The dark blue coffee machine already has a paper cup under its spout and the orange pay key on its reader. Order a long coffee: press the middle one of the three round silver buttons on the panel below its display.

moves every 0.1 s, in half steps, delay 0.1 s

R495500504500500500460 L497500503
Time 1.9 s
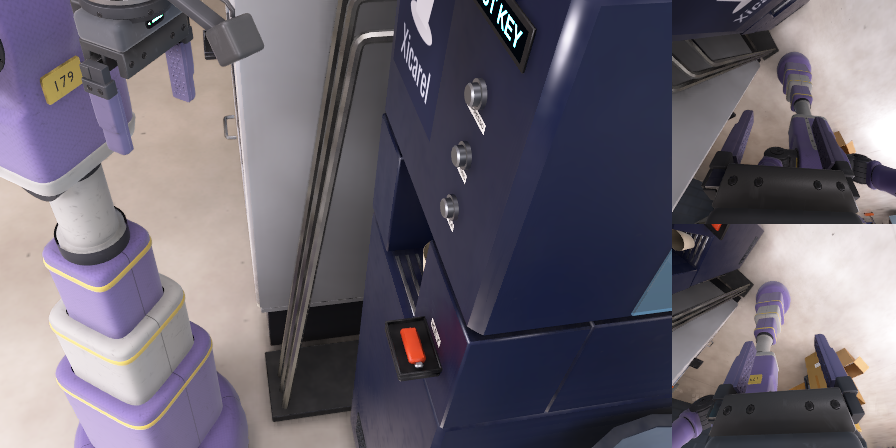C546 R468582350500600500454500411068e419558365 L499570436500600500455500411068e461550468

R505508509499498496460
R520520517500496487460
R536532527499494477460e495510478
R551542536500492472460e495520473
R560548541498492470465e505524478
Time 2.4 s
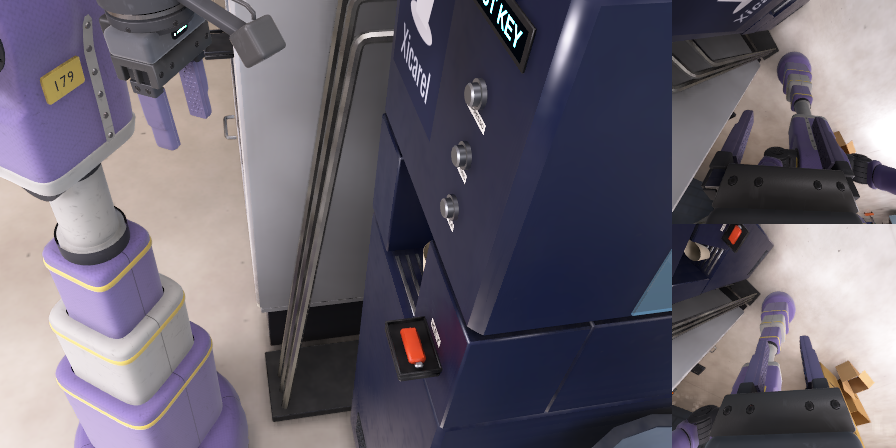C546 R475588355512599499458504409028e417559363 L499570436500600500455500411068e461550468

R567550543499490467500
R571552544499490467500
R571552544499490467500
R571550544499490467500
R574548545500490466500 L494500502
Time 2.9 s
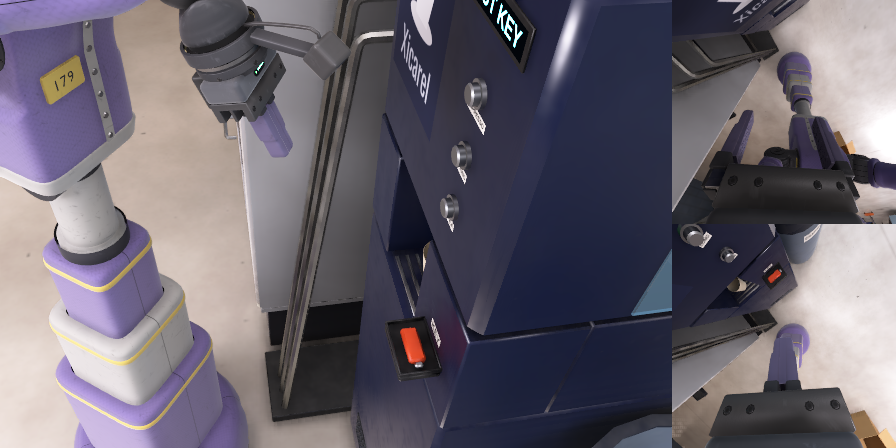C546 R495602366540592500469513406000e419564359 L499570436500600500455500411068e461550468

R577544542500490466500
R578542539497490466500
R578538536497492466500
R578530534499490467500e549536530
R573520527499490467500
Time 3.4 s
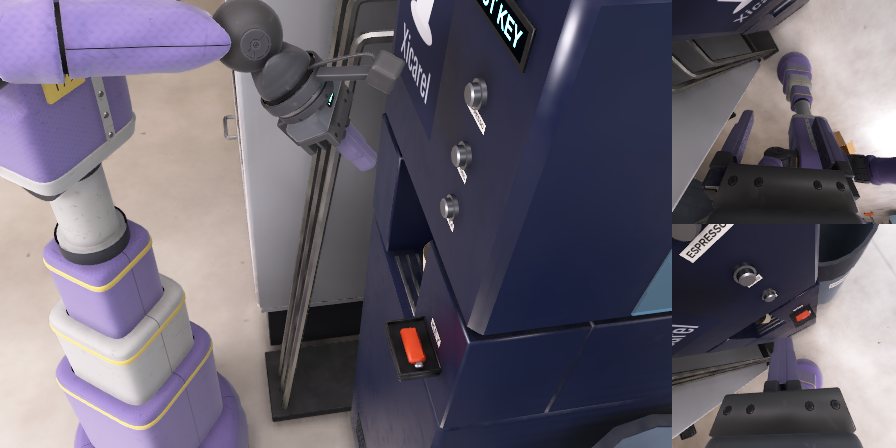C546 R517614376565576504482520404000e429572362 L499570436500600500455500411068e461550468

R563512522497490466500
R553506516498492470500
R543500511499496480500
R535498507498498488500
R528498505
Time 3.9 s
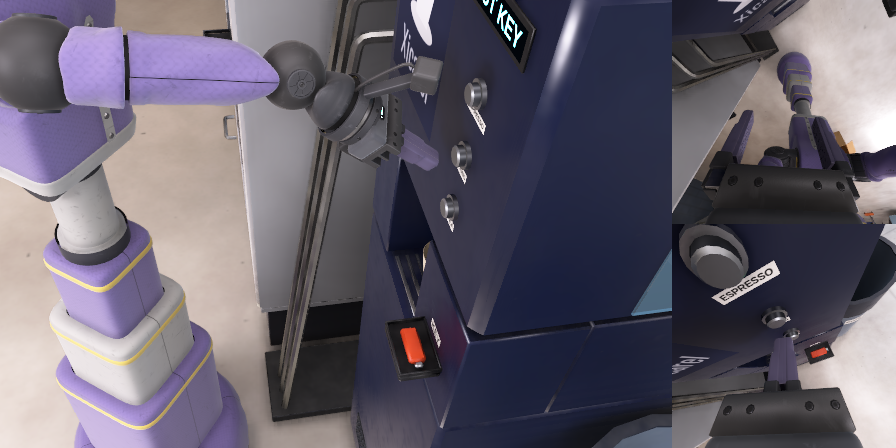C546 R533616381580559508494521402000e438581368 L499570436500600500455500411068e460551468

R521500506500500497500
R514500504
R507500505
hold
hold
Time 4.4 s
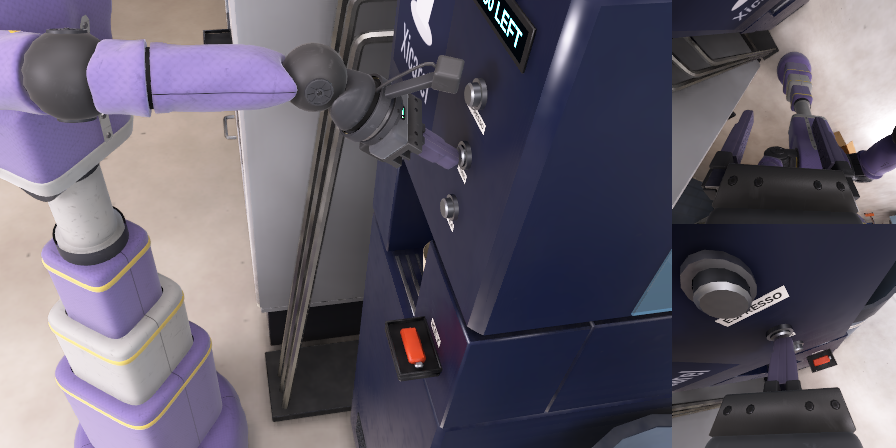C546 R538616382581558508495521402000e444588375 L498570436500600500455500411068e461551467

hold
R501500502
R487498500
R472498498499500498540
R450496493500500500540
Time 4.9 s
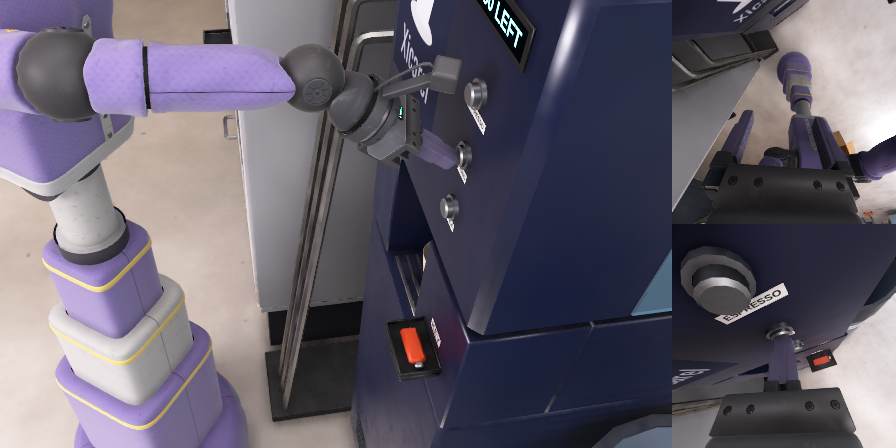C546 R537616382581557508495521402000e443586373 L499570436500600500455500411068e461551467

R433492491500500500540
R424488491500500500540
R427486491500500500540e456468464
R441486492500500500537e462488464
R455488493e471502469
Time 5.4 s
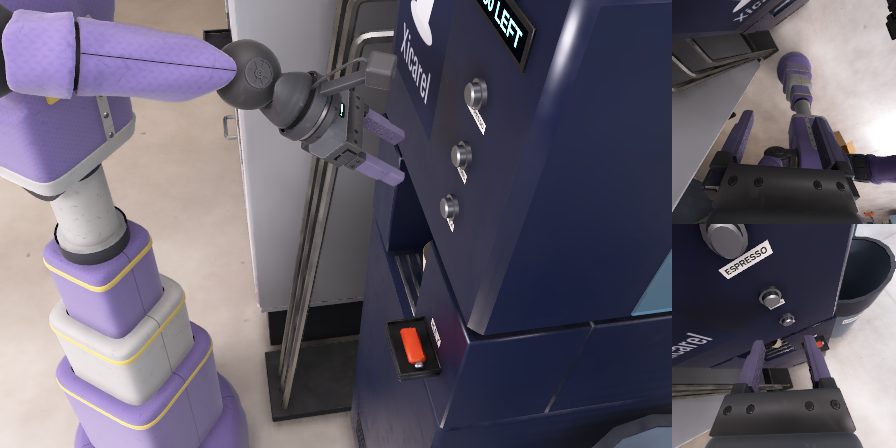C546 R521614379582557508495521402052e430573362 L498570436500600500455500411068e460550468

R471490496e480504480
R480492498
R486496502
R491498502
hold
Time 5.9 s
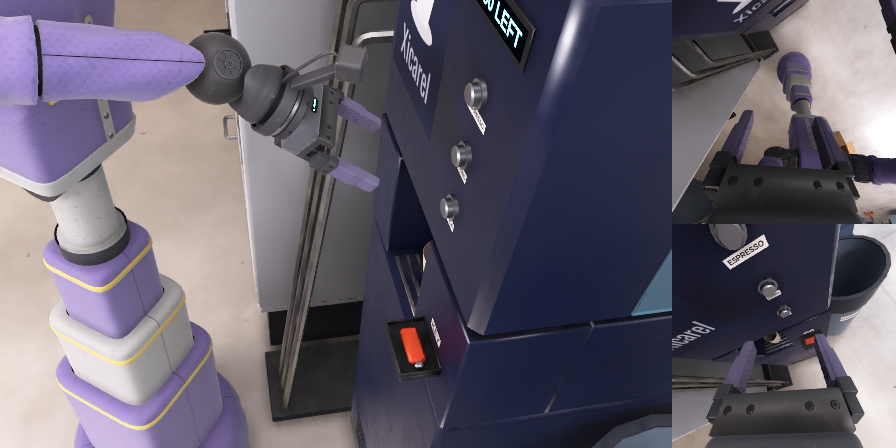C546 R516612378582557508495521402068e424572357 L499570436500600500455500411068e461551468

hold
hold
hold
R494500502
R493500504
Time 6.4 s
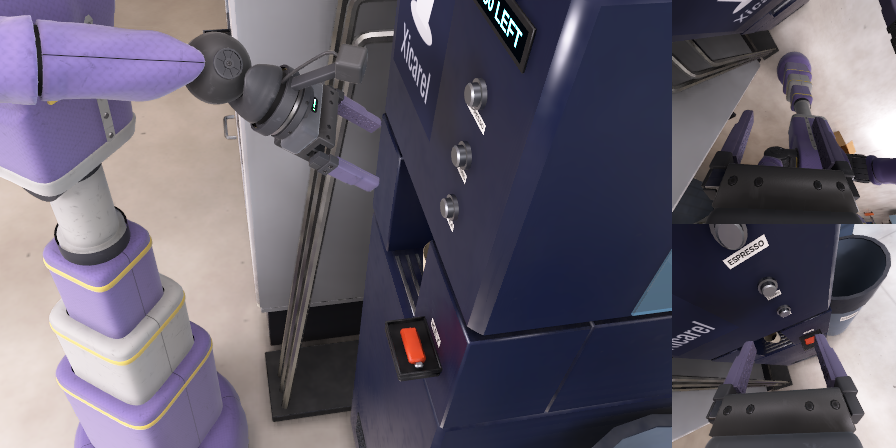C546 R516612378582557508495521402068e424572357 L499570436500600500455500411068e461551468

R493498504
hold
hold
hold
hold
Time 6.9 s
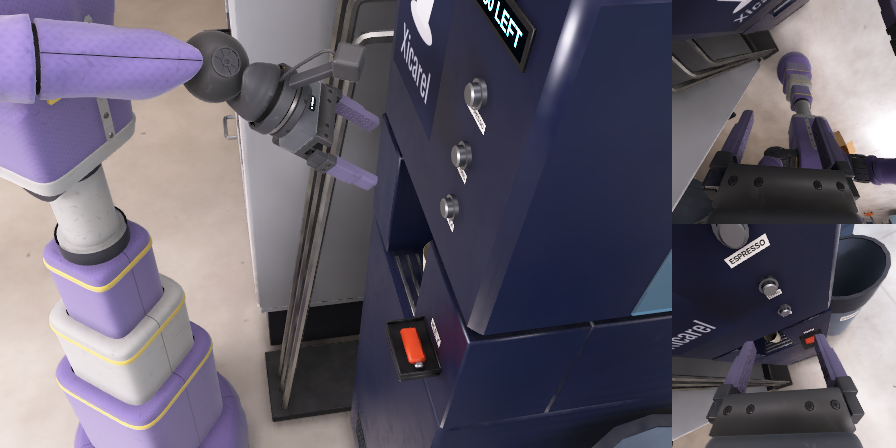C546 R516612378582557508495521402068e424572357 L499570436500600500455500411068e461551468

hold
hold
hold
hold
hold
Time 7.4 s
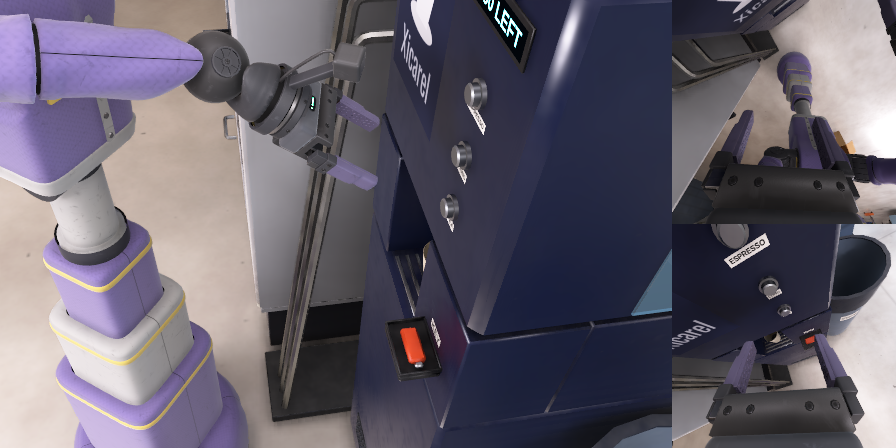C546 R516612378582557508495521402068e424572357 L499570436500600500455500411068e461551468

hold
hold
hold
hold
hold
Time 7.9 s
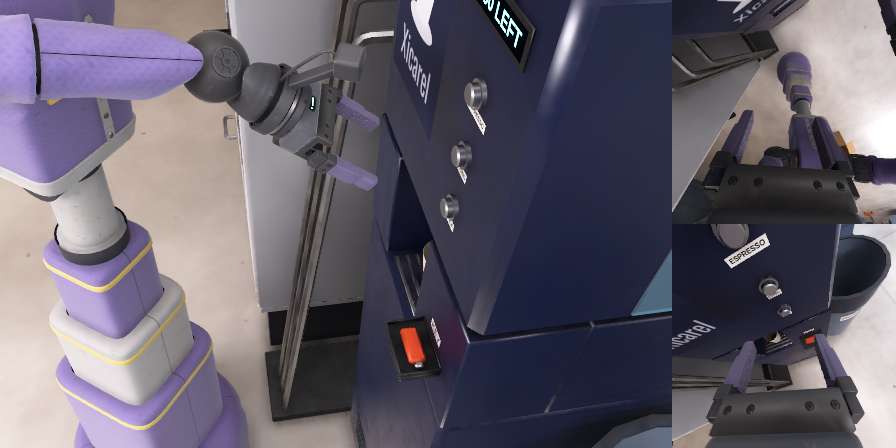C546 R516612378582557508495521402068e424572357 L499570436500600500455500411068e461551468

hold
hold
hold
hold
hold
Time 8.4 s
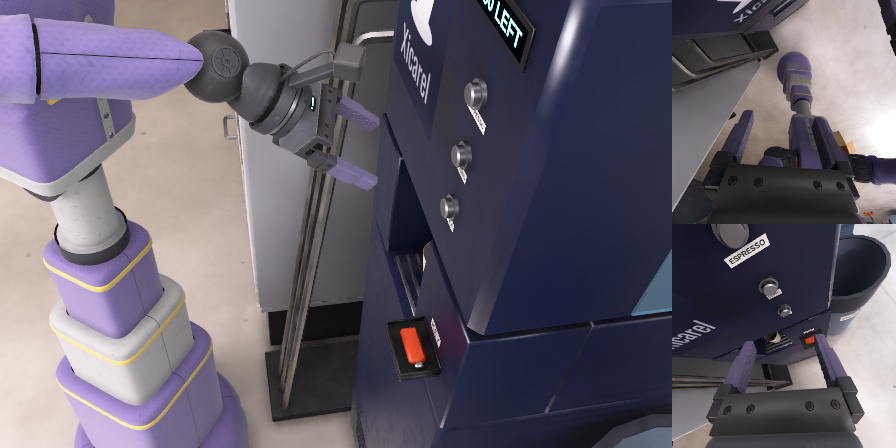C546 R516612378582557508495521402068e424572357 L499570436500600500455500411068e461551468

done
